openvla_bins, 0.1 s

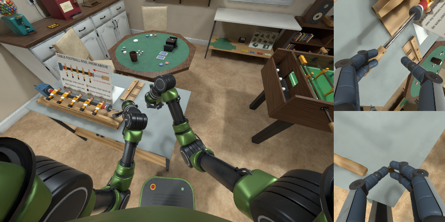R -66 -28 736, 4 35 94, 96 -28 6, 1, tips 0 -10 145, 12 9 147, -12 8 147. L -224 4 712, -31 12 94, -37 -93 0, 46, tips 0 33 145, 12 -31 146, -12 -31 146. Base. Camera 1543, 0 -57 -82

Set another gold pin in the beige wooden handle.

112 129 131 123 121 117 0 128 128 128 128 128 128 128 128 128 136 141 126 137 127 141 96 128 128 128 128 128 128 128 128 128 128 128 128
